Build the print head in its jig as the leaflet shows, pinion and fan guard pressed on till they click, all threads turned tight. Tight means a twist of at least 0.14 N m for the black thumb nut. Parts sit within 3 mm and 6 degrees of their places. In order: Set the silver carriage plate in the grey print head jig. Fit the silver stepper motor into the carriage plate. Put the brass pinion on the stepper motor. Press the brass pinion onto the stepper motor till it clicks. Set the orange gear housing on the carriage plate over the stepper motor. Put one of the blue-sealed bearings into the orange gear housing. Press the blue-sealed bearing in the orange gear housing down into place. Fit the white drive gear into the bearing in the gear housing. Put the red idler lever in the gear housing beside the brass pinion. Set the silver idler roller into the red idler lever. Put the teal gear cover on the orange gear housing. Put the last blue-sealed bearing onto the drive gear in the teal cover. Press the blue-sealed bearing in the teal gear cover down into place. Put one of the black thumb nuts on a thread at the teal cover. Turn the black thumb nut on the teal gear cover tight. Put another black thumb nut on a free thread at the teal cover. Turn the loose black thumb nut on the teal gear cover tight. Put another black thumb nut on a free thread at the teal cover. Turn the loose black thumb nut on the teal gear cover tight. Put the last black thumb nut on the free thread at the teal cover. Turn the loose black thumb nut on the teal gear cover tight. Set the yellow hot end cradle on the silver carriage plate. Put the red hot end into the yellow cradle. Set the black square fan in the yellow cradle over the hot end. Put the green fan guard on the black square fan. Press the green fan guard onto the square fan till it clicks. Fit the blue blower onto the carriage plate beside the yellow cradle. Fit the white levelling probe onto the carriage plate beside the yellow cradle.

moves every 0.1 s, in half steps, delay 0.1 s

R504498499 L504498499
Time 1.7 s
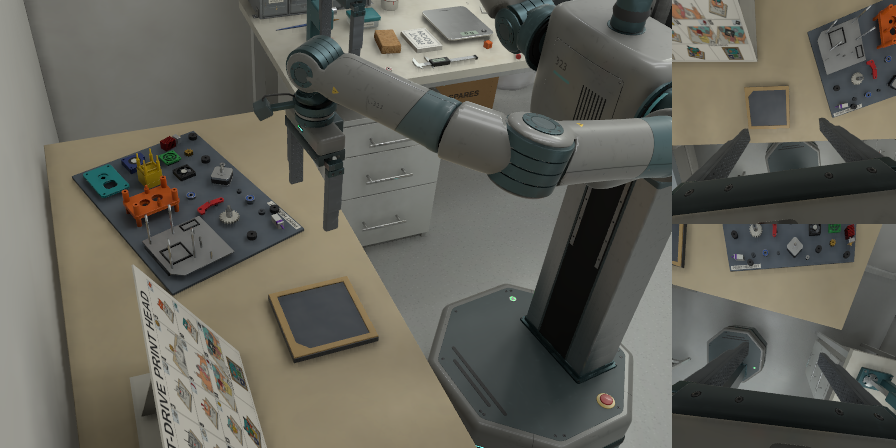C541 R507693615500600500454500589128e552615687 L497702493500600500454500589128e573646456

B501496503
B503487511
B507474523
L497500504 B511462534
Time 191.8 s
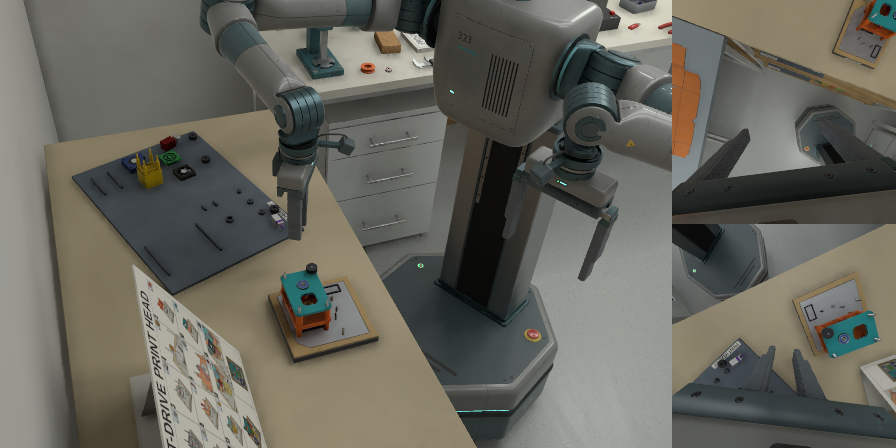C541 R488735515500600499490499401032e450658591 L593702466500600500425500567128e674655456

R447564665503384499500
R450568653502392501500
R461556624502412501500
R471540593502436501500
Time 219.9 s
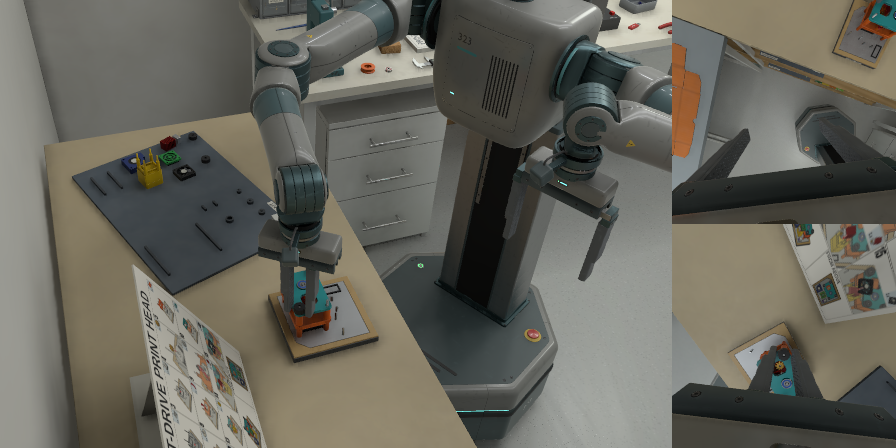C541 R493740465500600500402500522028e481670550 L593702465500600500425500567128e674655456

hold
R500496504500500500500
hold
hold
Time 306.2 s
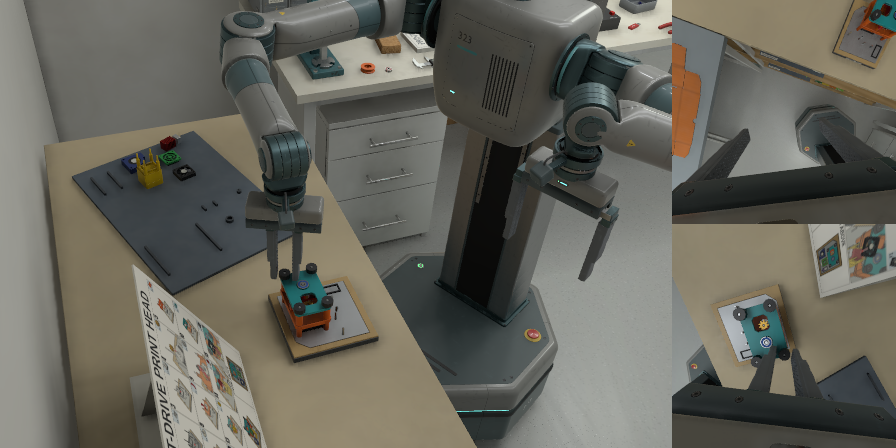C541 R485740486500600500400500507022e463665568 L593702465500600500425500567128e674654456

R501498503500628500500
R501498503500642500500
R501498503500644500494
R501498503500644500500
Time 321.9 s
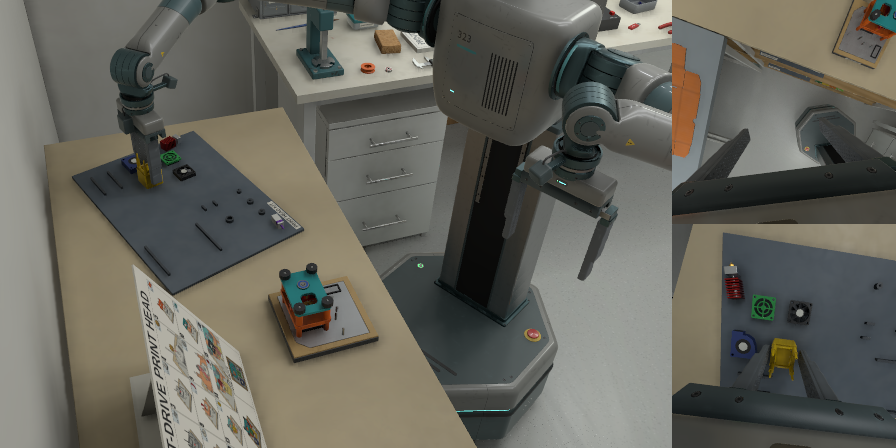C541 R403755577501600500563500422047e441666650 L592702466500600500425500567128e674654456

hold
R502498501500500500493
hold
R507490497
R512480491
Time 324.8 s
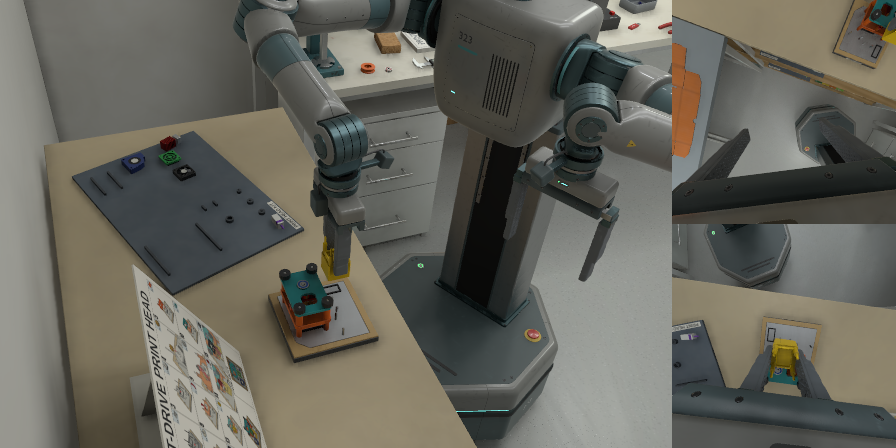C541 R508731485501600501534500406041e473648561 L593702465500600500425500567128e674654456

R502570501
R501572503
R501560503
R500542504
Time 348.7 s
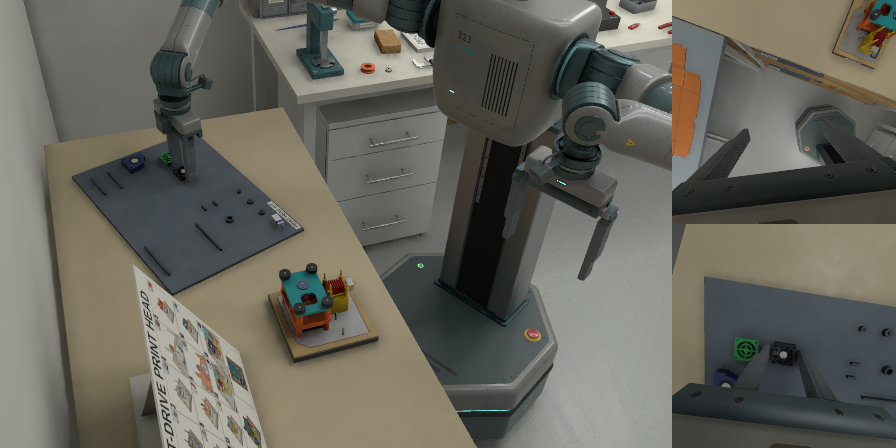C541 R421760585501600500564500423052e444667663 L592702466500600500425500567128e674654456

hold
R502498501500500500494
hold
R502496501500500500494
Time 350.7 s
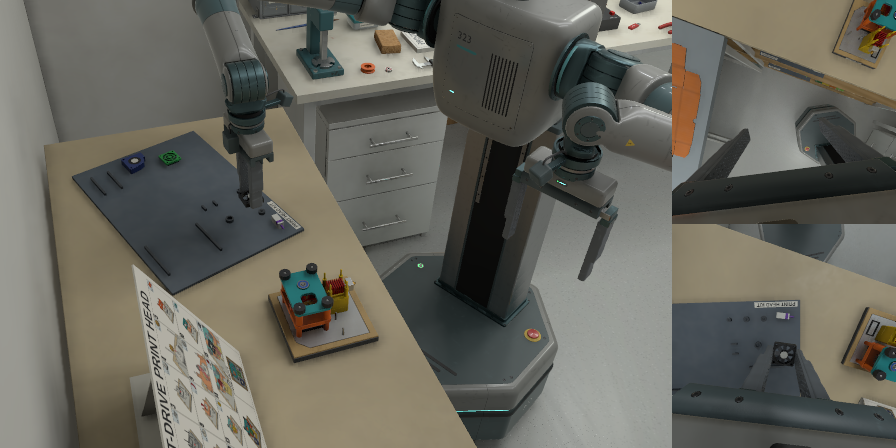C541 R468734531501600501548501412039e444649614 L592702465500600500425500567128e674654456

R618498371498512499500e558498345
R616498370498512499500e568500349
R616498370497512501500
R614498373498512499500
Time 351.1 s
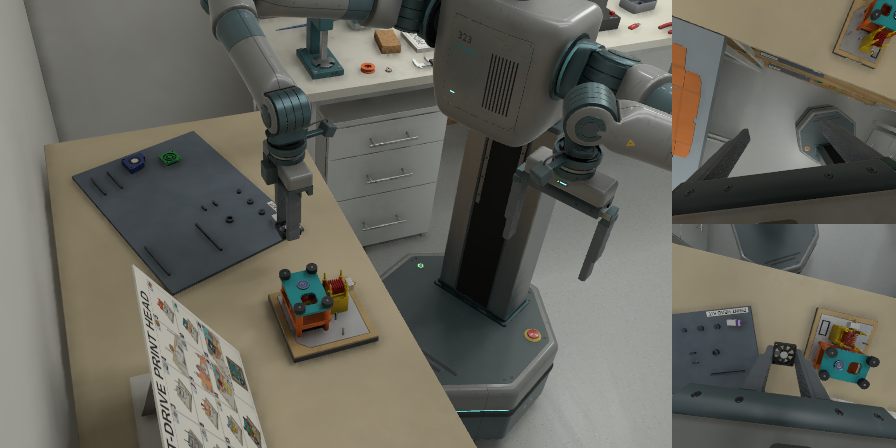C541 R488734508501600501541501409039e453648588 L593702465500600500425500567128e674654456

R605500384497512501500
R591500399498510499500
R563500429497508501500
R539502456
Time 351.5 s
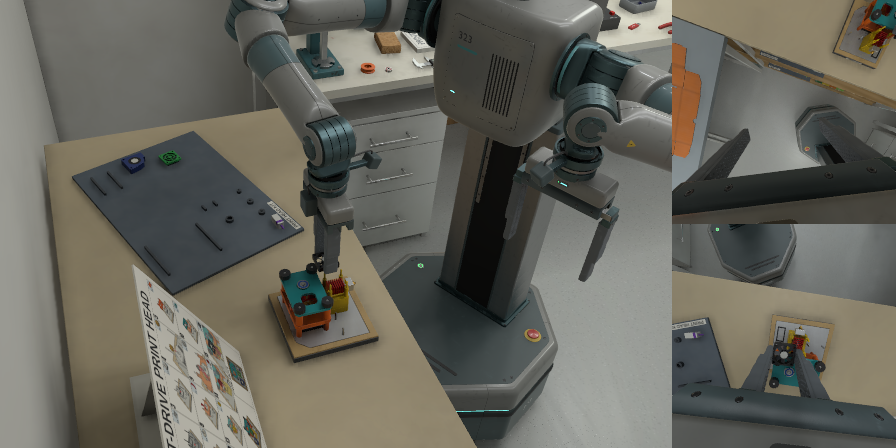C541 R505735489501600501535501406039e468649566 L593702465500600500425500567128e674654456

R516502482
R506502494
hold
R501500503
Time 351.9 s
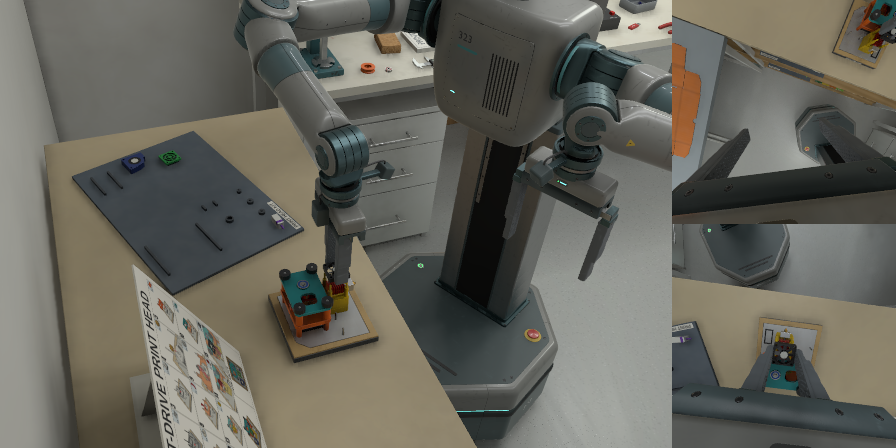C541 R509735484501600500534500406039e473650560 L593702465500600500425500567128e674654456

hold
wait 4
R500498504
R499498506
hold
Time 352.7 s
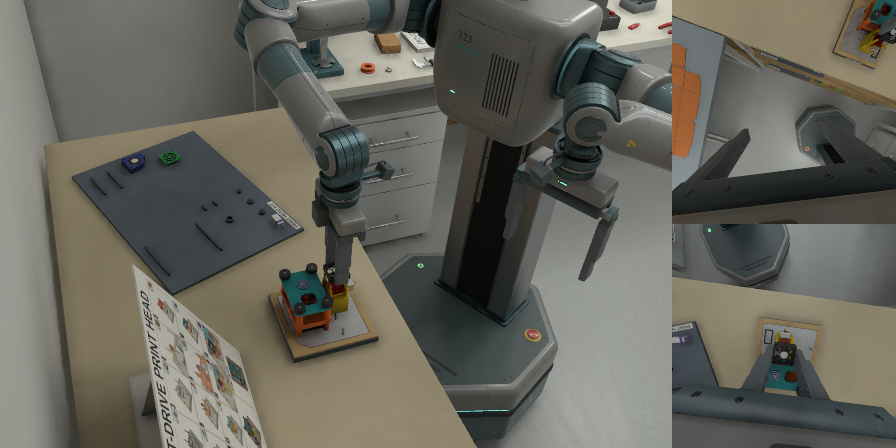C541 R509735484501600500534500406039e473651560 L593702465500600500425500567128e674654456

hold
R498498503
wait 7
R501500503
R501504503
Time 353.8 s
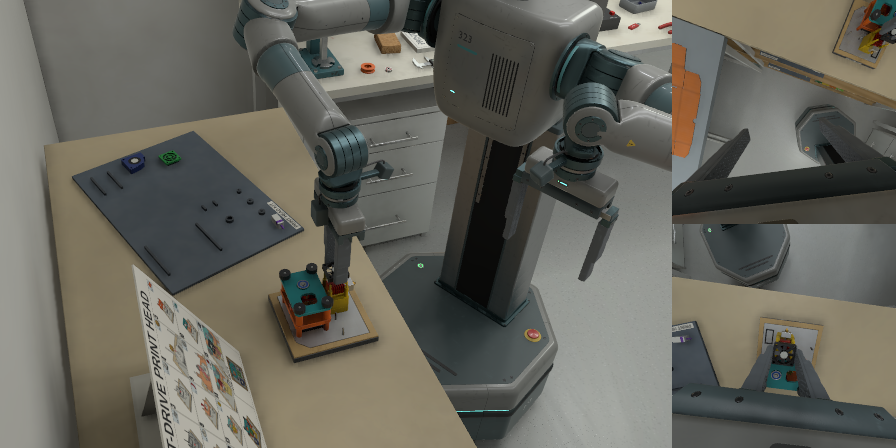C541 R508735485501600500534500406039e472650561 L593702465500600500425500567128e674654456

R501510503501500498500
R501516503
R501520503
R501520503
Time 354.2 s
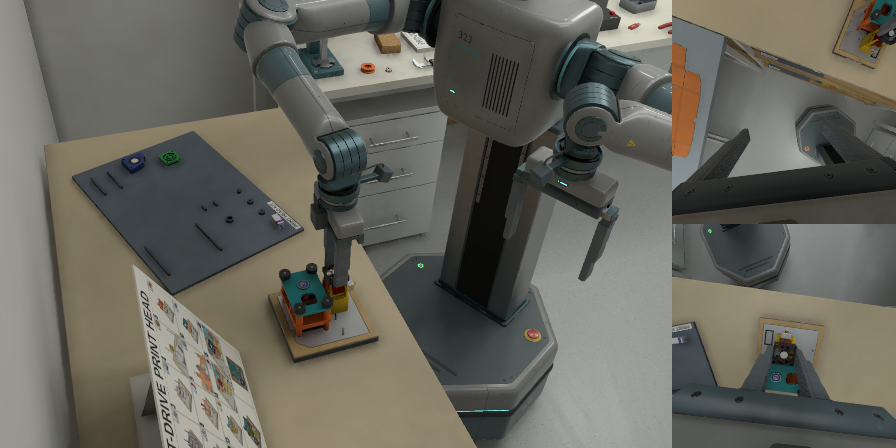C541 R508738485502600501534500406039e472652560 L593702465500600500425500567128e674654456

R501518503
R501516503
R501512503
R501508503
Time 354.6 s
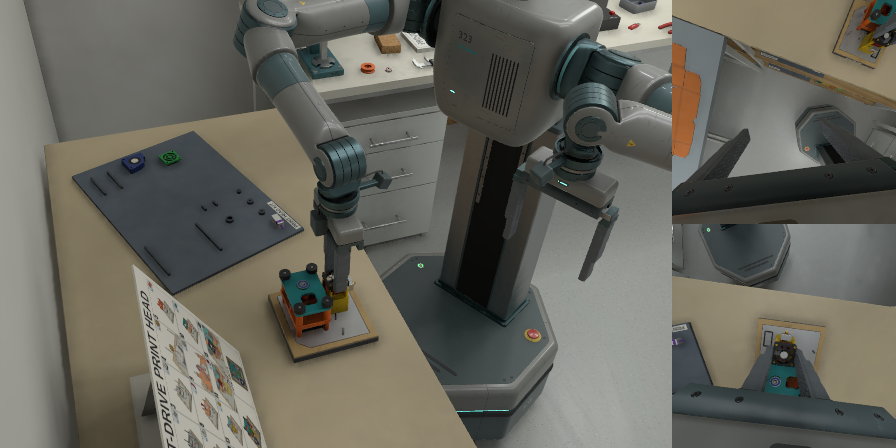C541 R509741485502600501534500406039e472654560 L593702465500600500425500567128e674654456

R501504503
hold
hold
hold
hold
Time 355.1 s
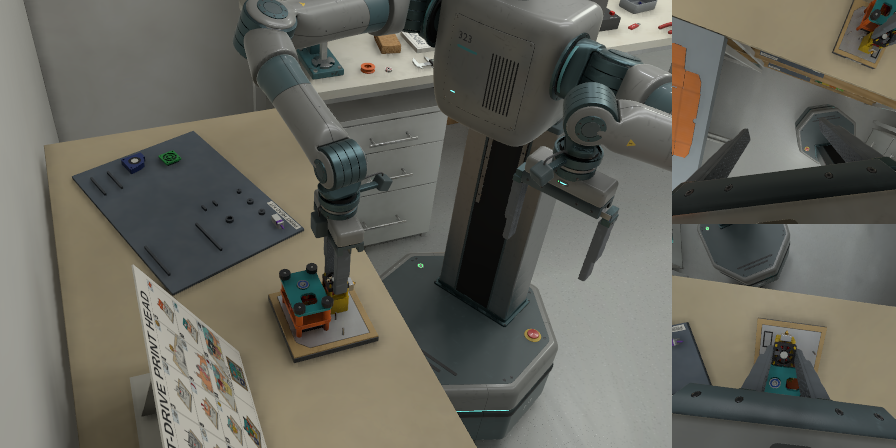C541 R509742485501600501534500406039e472654560 L593702465500600500425500567128e674654456

R500502504501500498513
hold
hold
R499496502
R499490502
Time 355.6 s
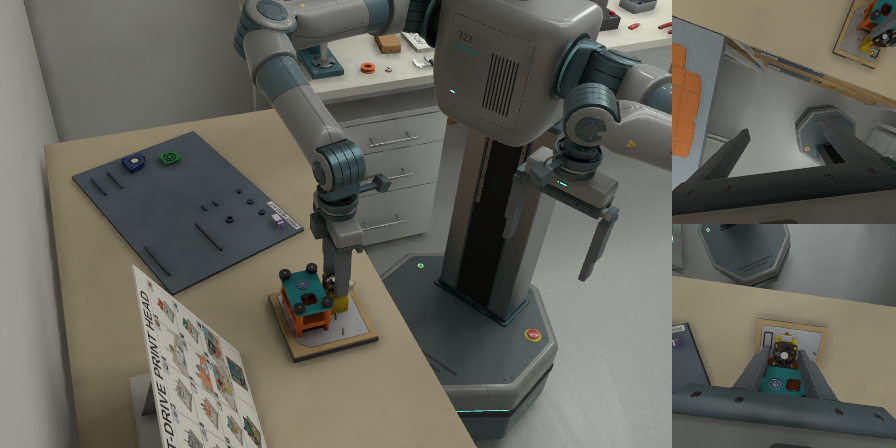C541 R509742485502600501534500406052e472655560 L593702465500600500425500567128e674654456

R501480503
R501468503
R501458503
R496460507
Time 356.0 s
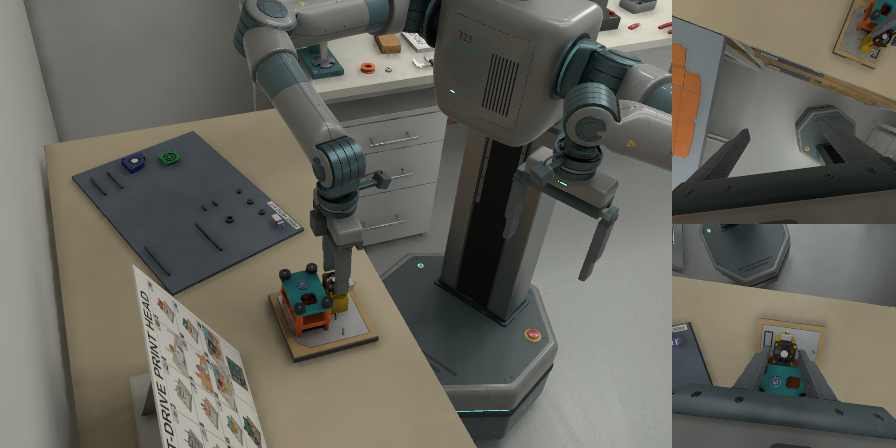C541 R508740485502600501534500406052e472654560 L593702465500600500425500567128e674654456

R491472515
R470486538500498500500
R443494568499494502500
R416498598499492502500
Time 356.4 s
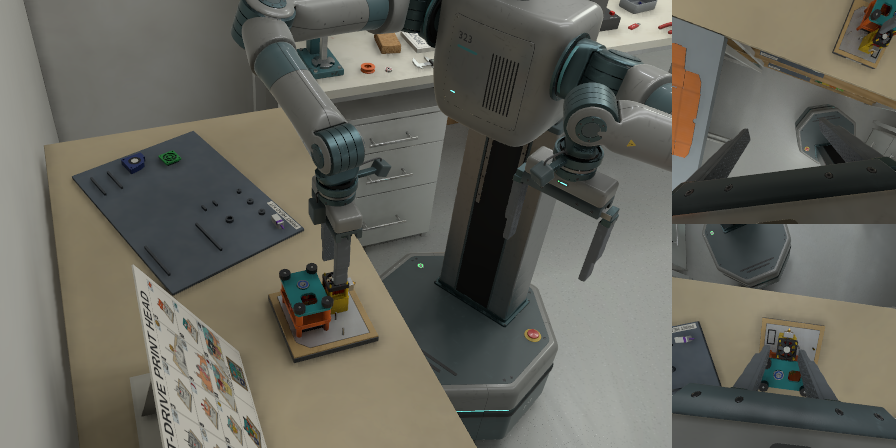C541 R507735487502600501534500406052e471651562 L593702465500600500425500567128e674654456

R396498622500490500500e416488620
R387498632500488500500
R385498636500488500500
R388498635500488500500
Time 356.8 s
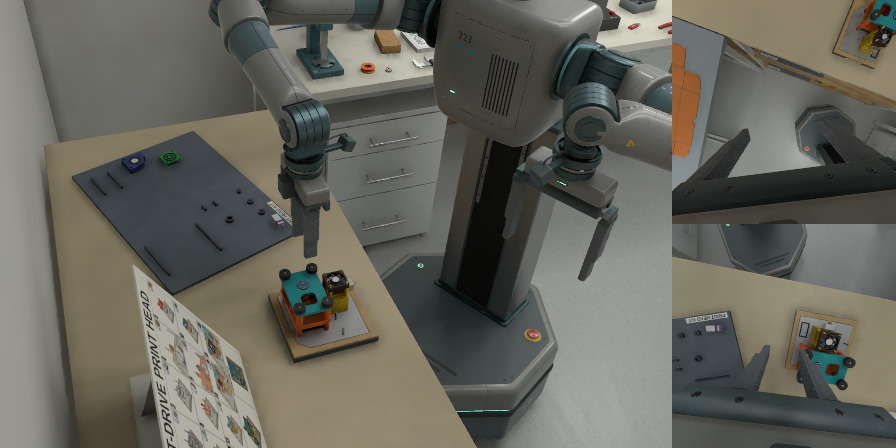C541 R491735505501600500539500408052e457648581 L593702466500600500425500567128e674654456

R387500637503488499500
R385498636502488501500
R384498638502488501500e461510650
R384498638502490501500e471512649
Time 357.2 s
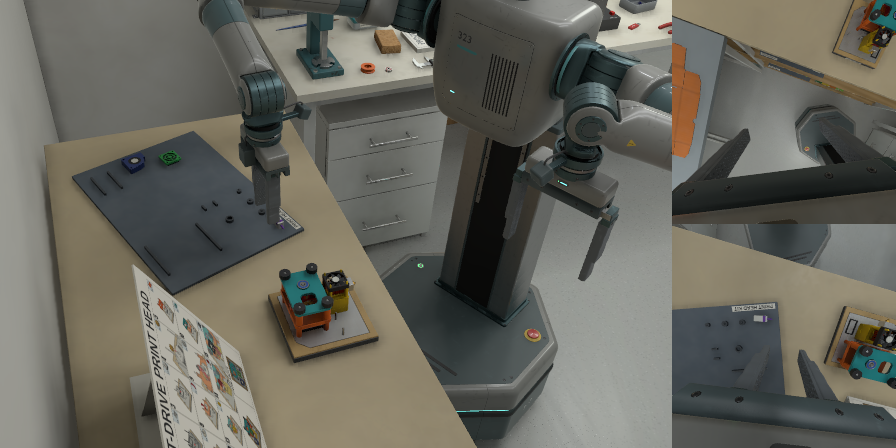C541 R472735527501600500546500411052e446650607 L593702465500600500425500567128e675654456

R385498636500490500500e481514648
R385500636500488500500e490520642
R386498634500488500500
R385502636502488501500
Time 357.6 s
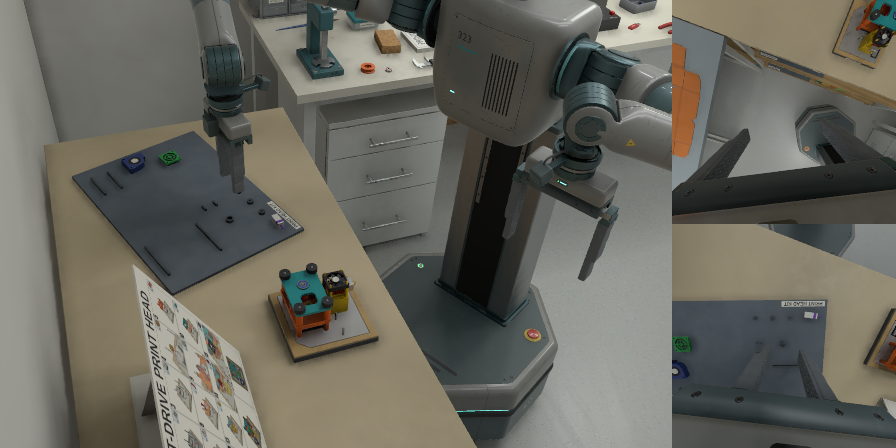C541 R452735550501600500552499414052e442652634 L593702466500600500425500567128e674654456

R387510637502490501500
R385524636501488503500e515534613
R386544634501488503500e518538603
R392558628501488503500e518536584
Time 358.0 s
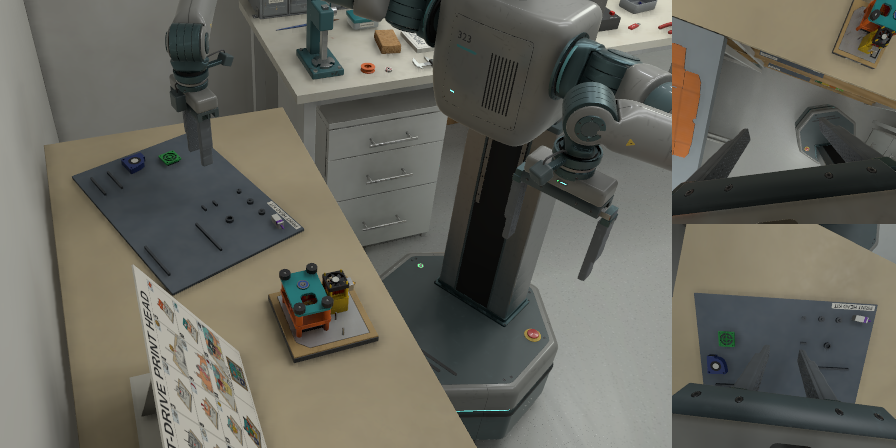C541 R432736573501600500558499418052e443657657 L592702466500600500425500567128e674654456

R400564619502490501500
R419554596502492501500
R443538568
R469522539
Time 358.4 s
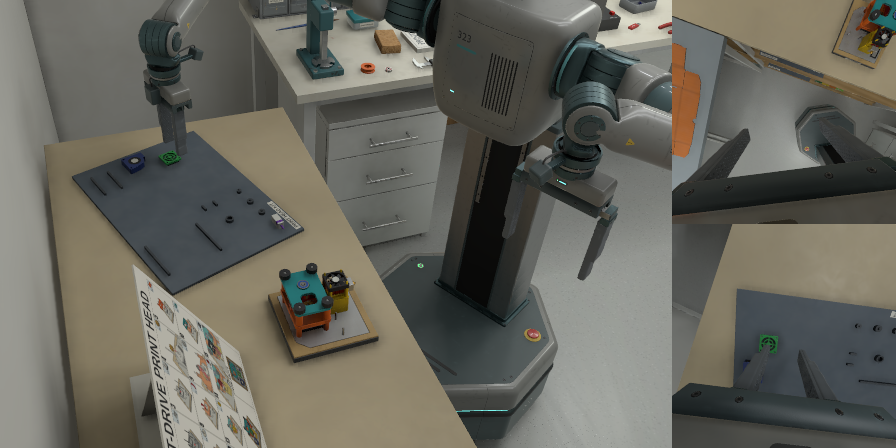C541 R414746593501600500563499422052e446664670 L592702466500600500425500567128e674654456

hold
hold
hold
hold
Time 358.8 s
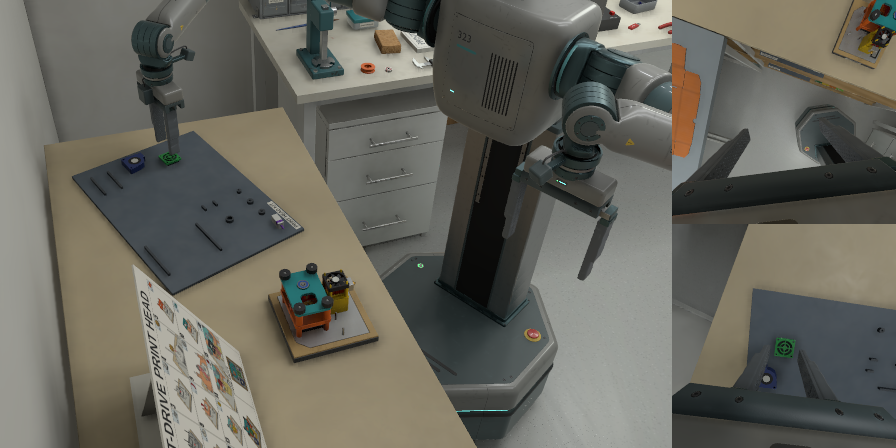C541 R410750598501600501563500423052e447665673 L592702466500600500425500567128e674654456

hold
hold
R504496498
hold
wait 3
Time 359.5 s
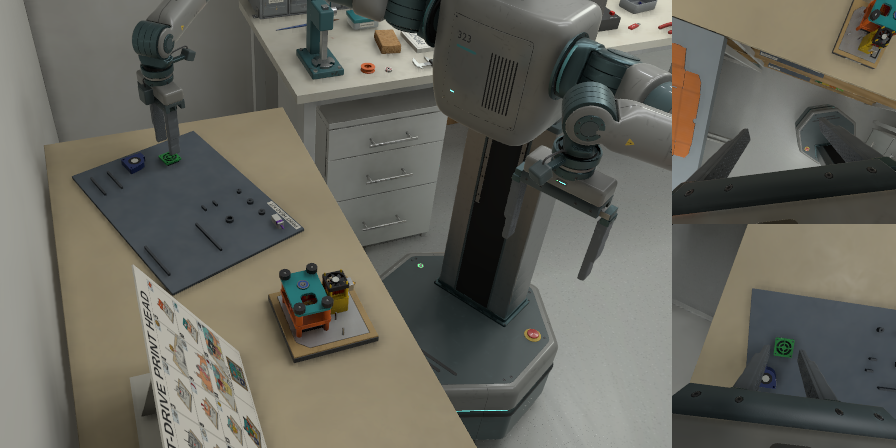C541 R410749598501600501563500423052e447665672 L592702466500600500425500567128e674654456

R502506501
R503514499
R504526500
R503534499
R502536501
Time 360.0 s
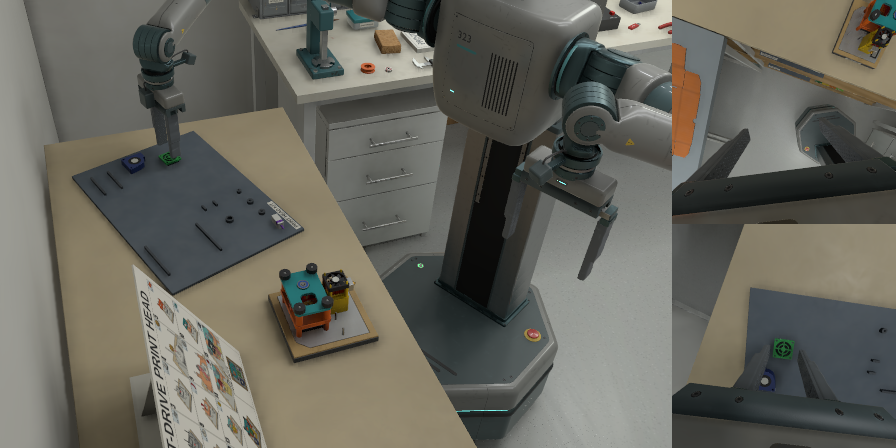C541 R411752598501600501563500423052e447666672 L592702466500600500425500567128e674654456

R502530501
R502520501
R502510501
hold
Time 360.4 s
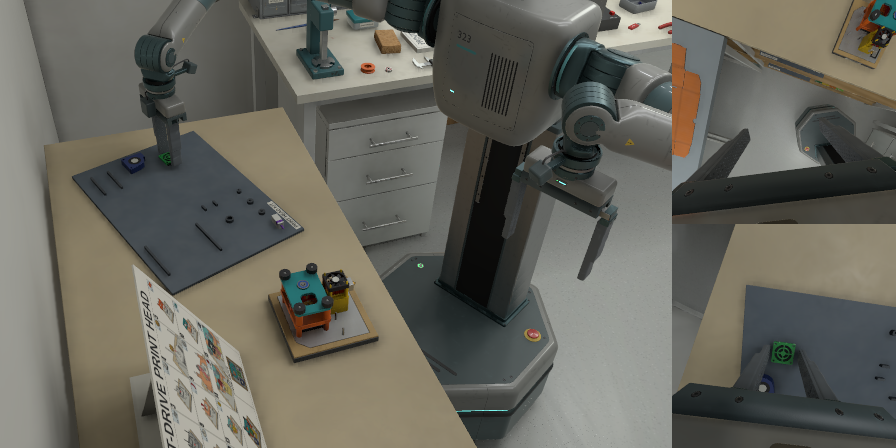C541 R411758597501600501563500423052e446667671 L592702466500600500425500567128e674654456

hold
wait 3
R502498501500500500494
hold
R502498501500500500494
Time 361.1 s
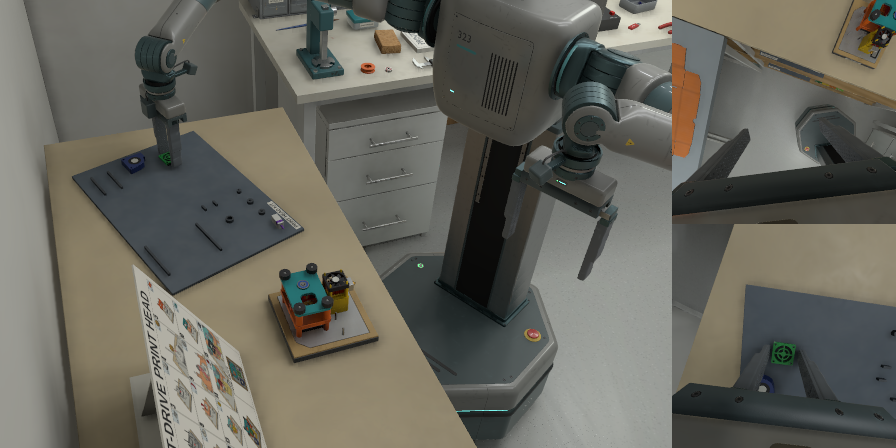C541 R411758598501600501563500423047e446668671 L592702466500600500425500567128e674654456

hold
R503498499500500500494
hold
hold
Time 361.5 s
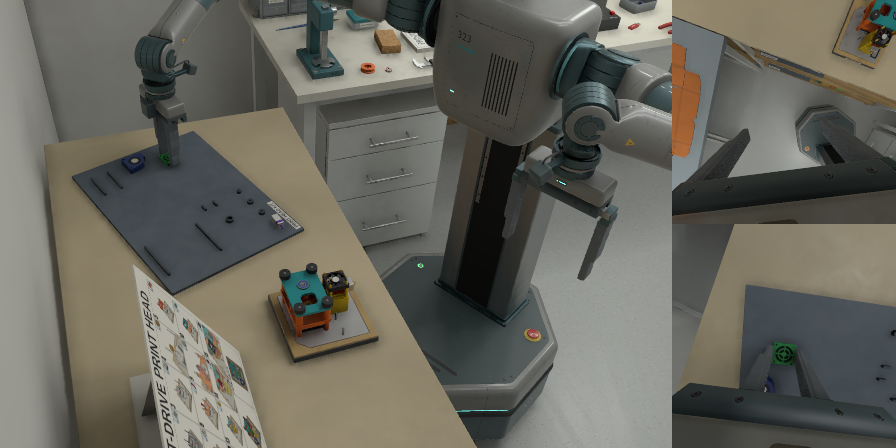C541 R411758598501600501563500423039e446668671 L592702466500600500425500567128e674654456

hold
R505492496499500502494
R511480490
R530454467500502500500
R559422435500506500500e491468466
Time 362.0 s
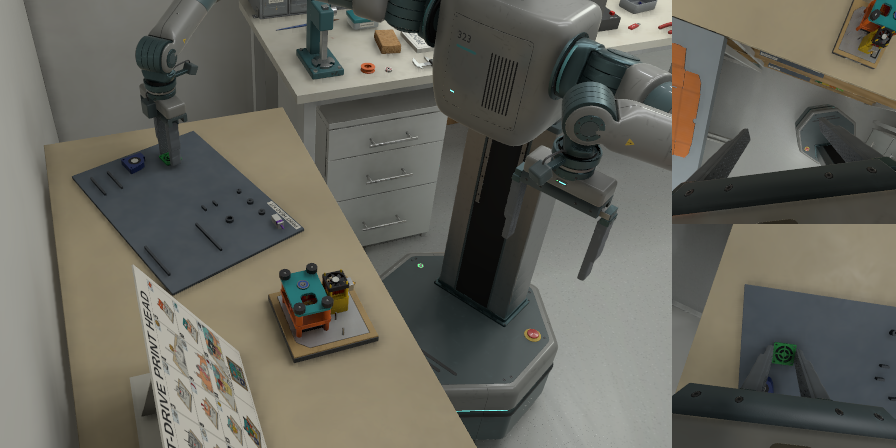C541 R411757597500600500563500423039e446667671 L592702466500600500425500567128e674654456

R586398403500508500500e485452444
R604390381500510500500e482446423
R614408373501512498500e480448403
R617438368499512497500e481454382
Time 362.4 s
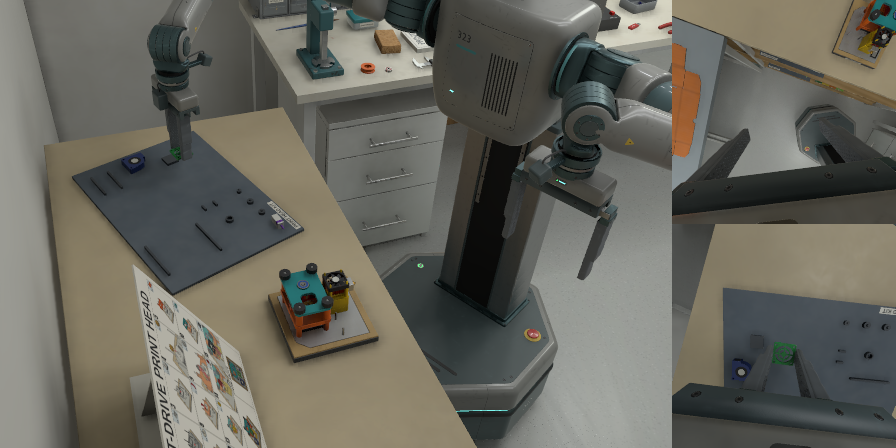C541 R423743583500600500560500420039e444661664 L592702466500600500425500567128e674654456

R617466368499512497500
R617484368498512499500
R617492368498512499500
R619498369498512499500e503478351
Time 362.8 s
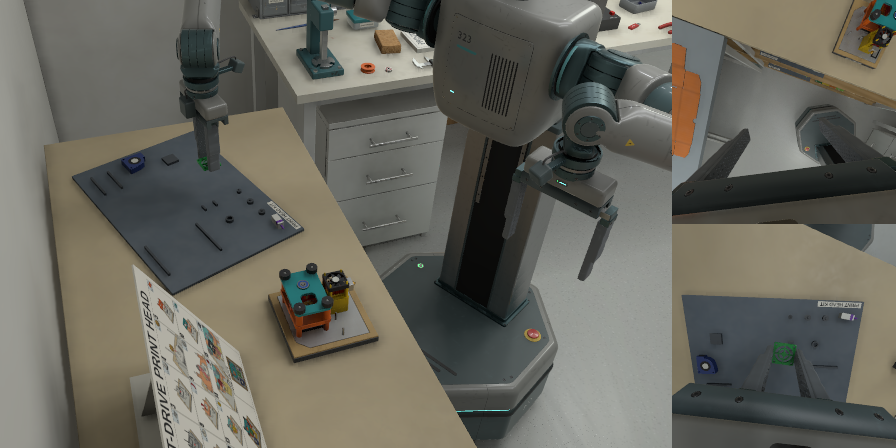C541 R443735560500600501554500416039e442654644 L592702466500600500425500567128e674654456

R617500368499510497500e513480343
R617498368498510499500e523480342
R617498368498512499500e533488341
R617498368498512499500e541494342
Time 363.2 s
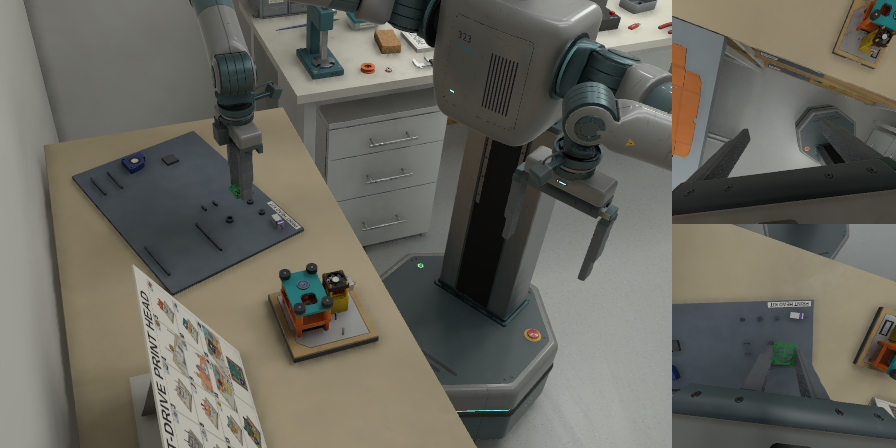C541 R462735538501600501548501412039e443650619 L593702465500600500425500567128e674654456

R616498370498512499500e552494344
R616498370498510499500
R616498370497512501500
R616498370498512499500
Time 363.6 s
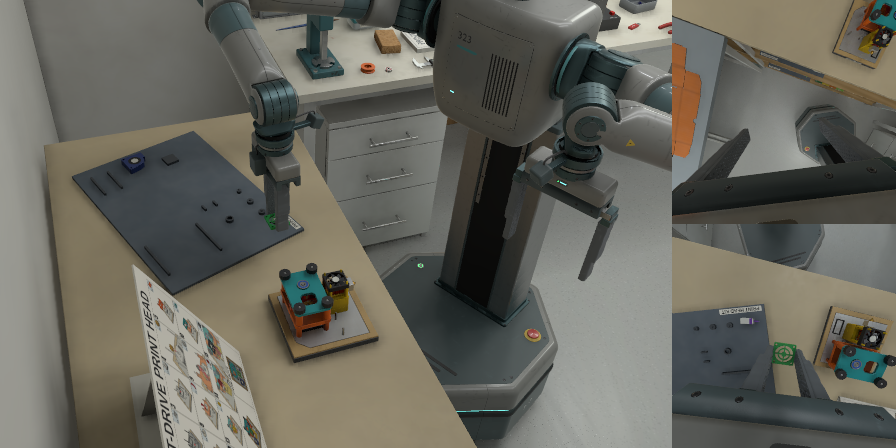C541 R482735515501600501542501409039e451648592 L593702465500600500425500567128e674654456

R612498376498512499500
R601498386498510499500
R582500410497508501500
R555500438
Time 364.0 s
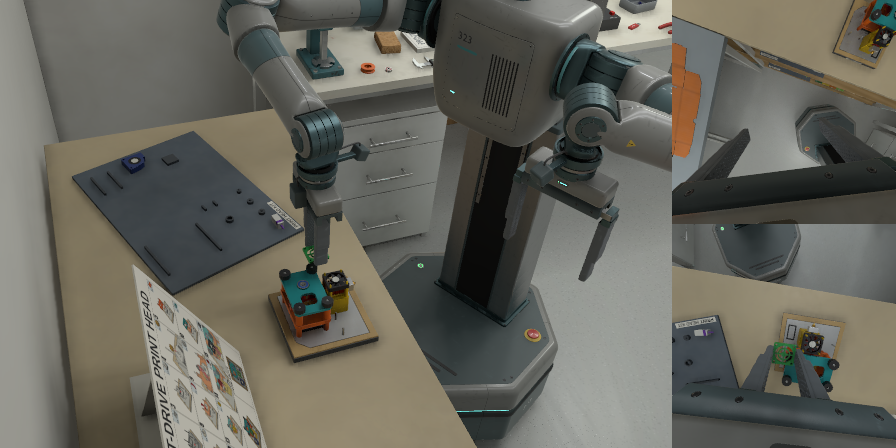C541 R501735493502600501536501407039e465650569 L593702465500600500425500567128e674654456

R531502465
R513502487
R504502498
R501502503
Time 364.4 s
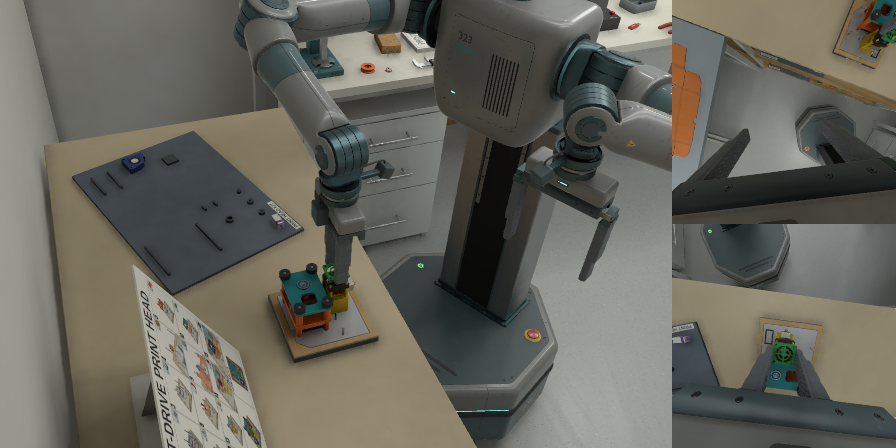C541 R509735485501600501534500406039e473651560 L593702465500600500425500567128e674654456

hold
hold
hold
hold
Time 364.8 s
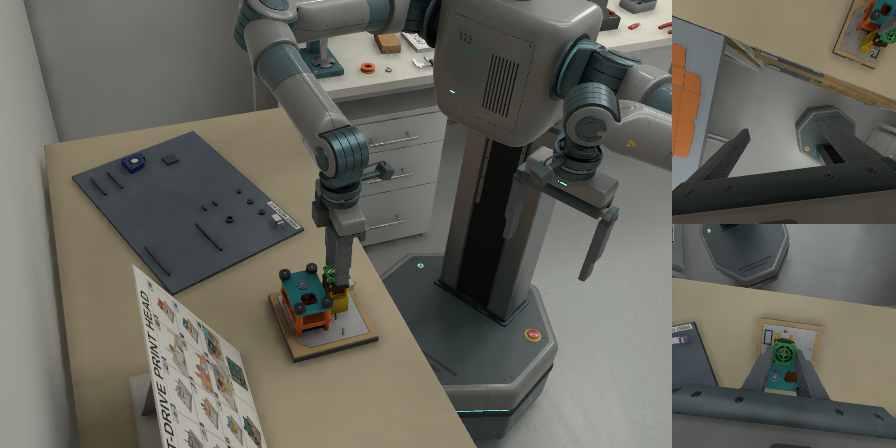C541 R509736484501600500534500406039e473651560 L593702465500600500425500567128e674654456

hold
hold
R497498505
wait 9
R501500503
R501502503
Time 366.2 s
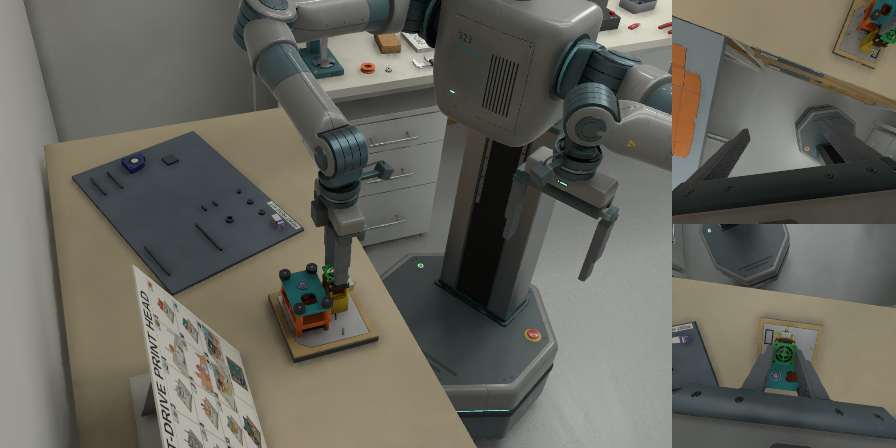C541 R508736485501600500534500406039e472651561 L593702465500600500425500567128e674654456

R501508503499500502500
R500512504
R500514504
R501512503
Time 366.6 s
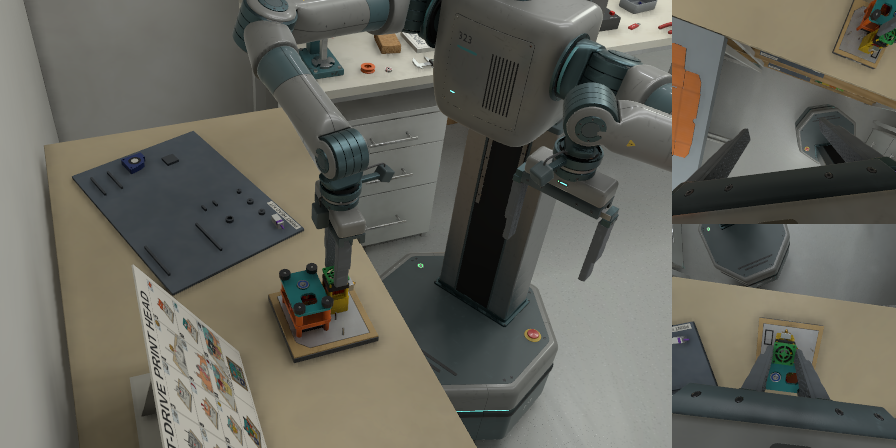C541 R509737485501600500534500406039e472652560 L593702465500600500425500567128e674654456

R501510503
R501508503
hold
hold
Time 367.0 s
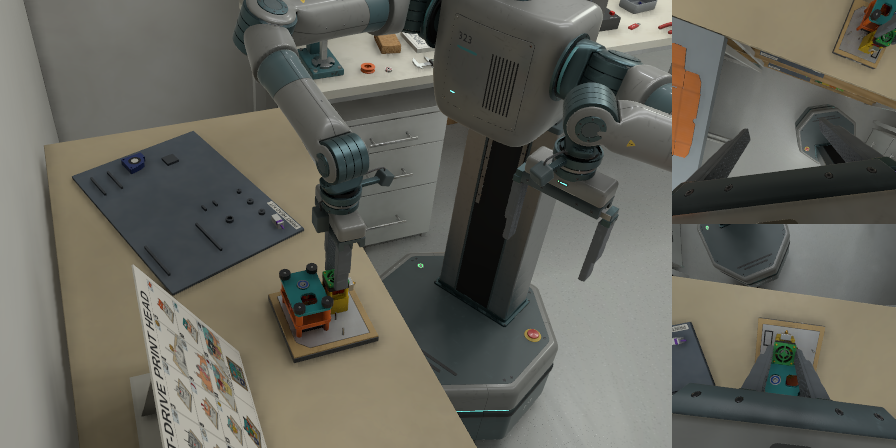C541 R509739485501600500534500406039e472653560 L593702465500600500425500567128e674654456

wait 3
R499502502500500500510
R499502502500500500507
R501500503
hold
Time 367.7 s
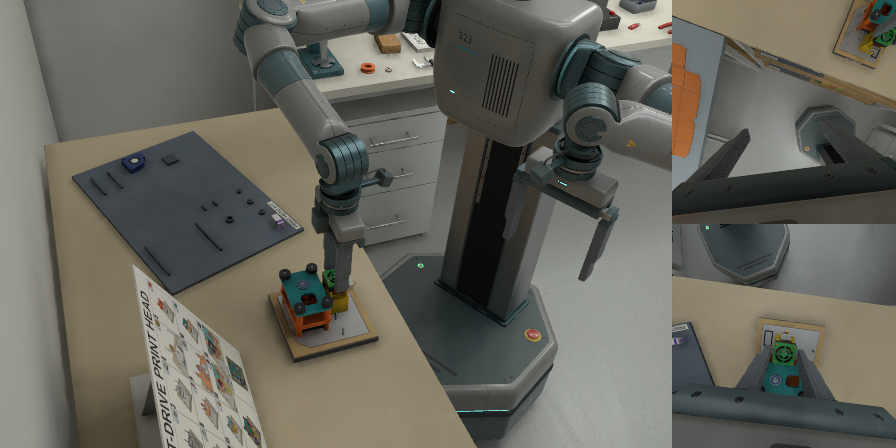C541 R509740485501600500534500406046e472653560 L593702465500600500425500567128e674654456

R501494503
R500488504
R500484504501502498500
R500484504
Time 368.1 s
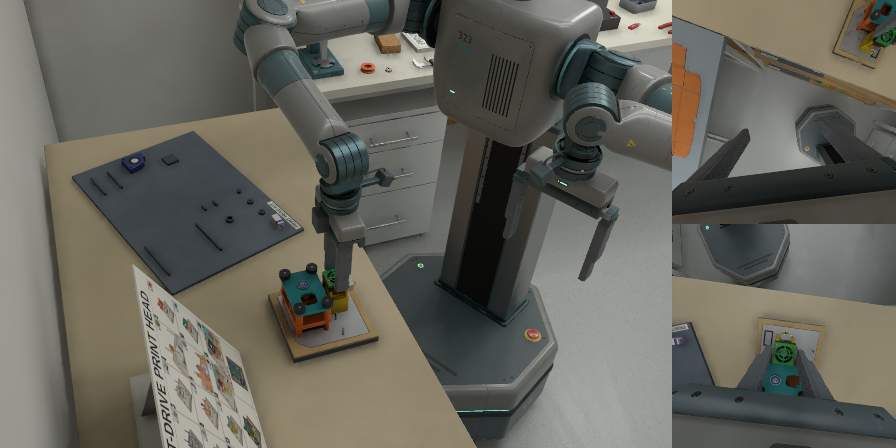C541 R509739485501600500534500406046e472653560 L593702465500600500425500567128e674654456

R501488503
R499492502
hold
hold
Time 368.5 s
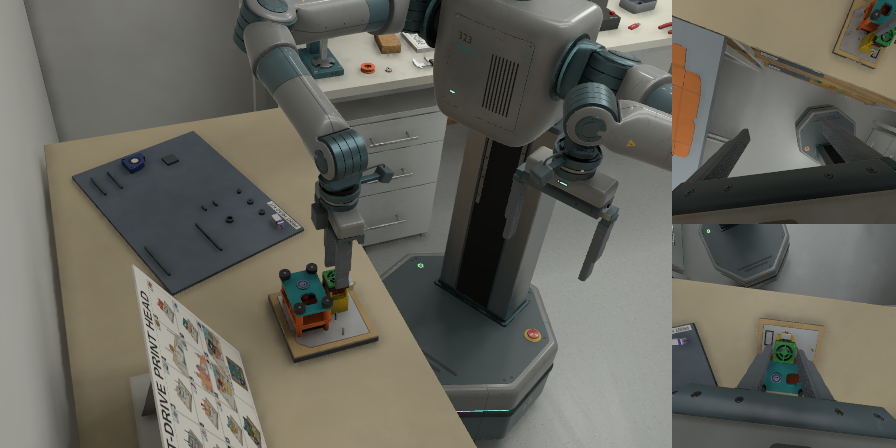C541 R509737485501600501533500406046e472652560 L593702465500600500425500567128e674654456

hold
R501498503498500499472
hold
hold
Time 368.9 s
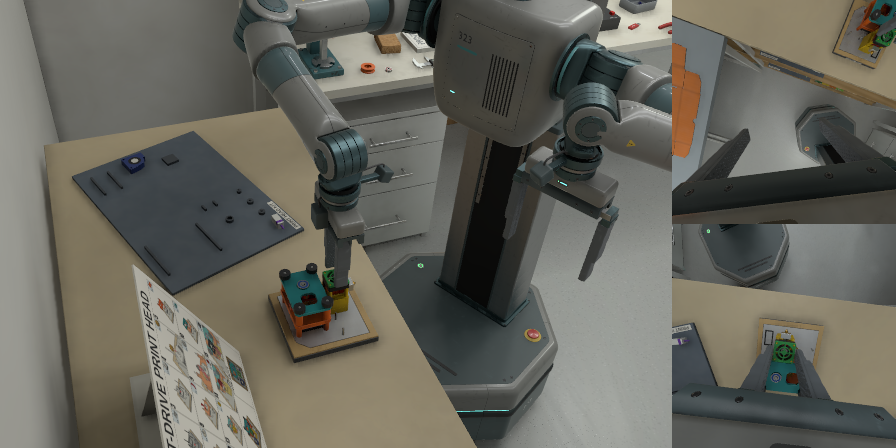C541 R509737485502600500533500406025e472652560 L593702465500600500425500567128e674654456

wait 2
R501500503499500502500
R499502502
R499506502
R499510502
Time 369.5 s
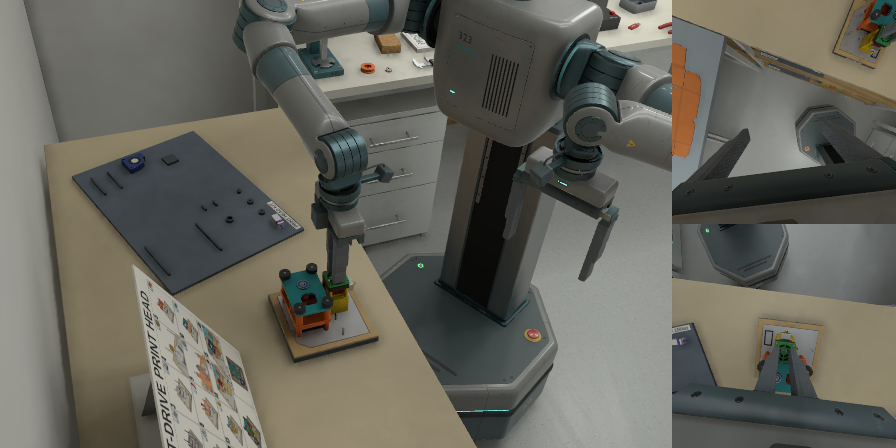C541 R509737485501600500533499406018e472652561 L593702465500600500425500567128e674654456

R498514503
R498516503
R498522503502500501500
R498528503
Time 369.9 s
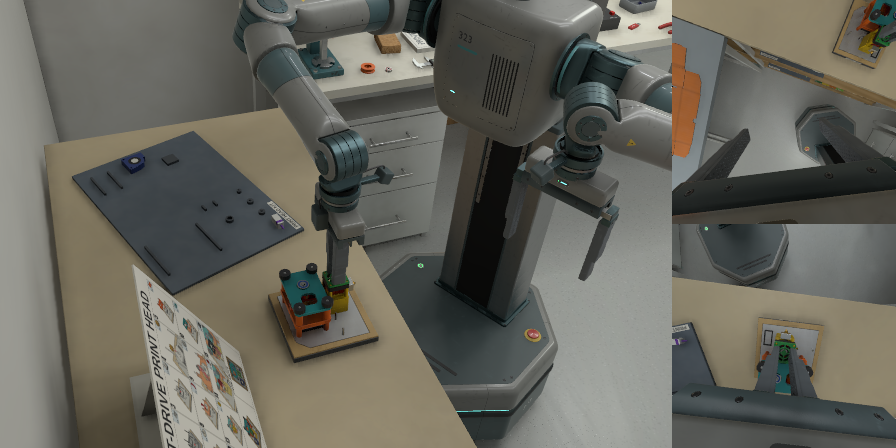C541 R509738485501600499533499406018e472653560 L593702466500600500425500567128e674654456

R498530503
R500532504
hold
hold
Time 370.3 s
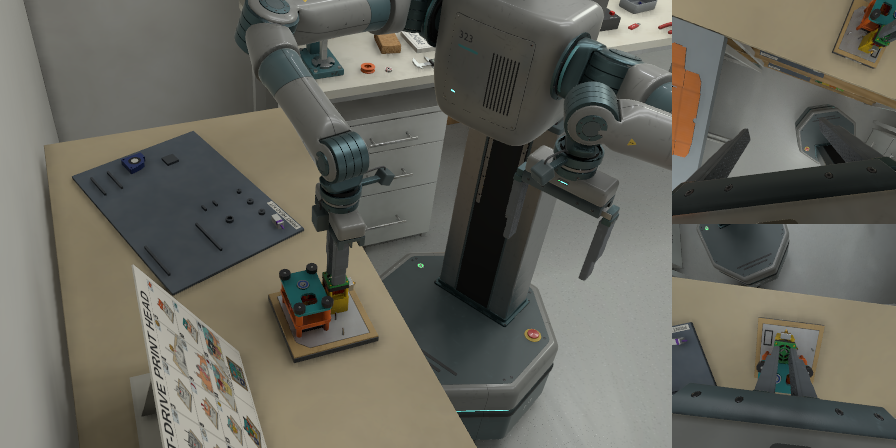C541 R509738485500600500533500406018e472653560 L593702466500600500425500567128e674654456

hold
R500530504
R500522504
R500514504
R500506504
R500502504
R500500504
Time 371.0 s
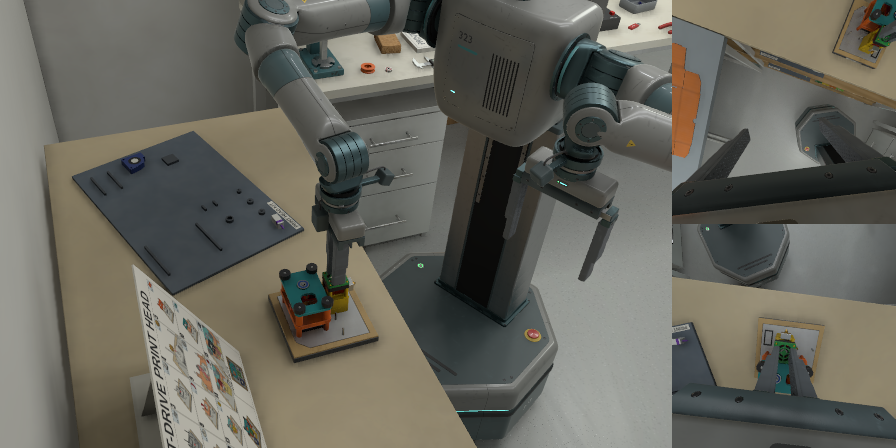C541 R508738485500600500533500406018e473653560 L593702465500600500425500567128e674654456

hold
hold
R500498504500500500540
R500496504501500498540
R501490503501502498540
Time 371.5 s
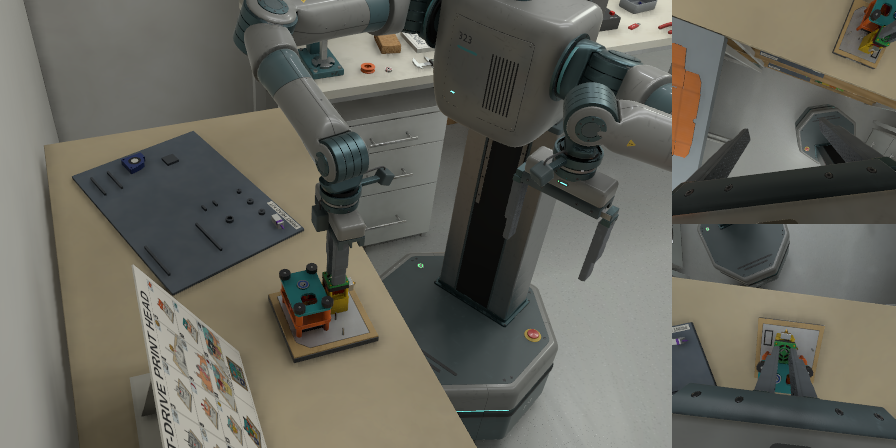C541 R508738485500600500533500406020e472653560 L593702465500600500425500567128e674654456

R499484502501502498529
R497480505e504484500
R489478514e495486508
R466484536500504500500e474488531
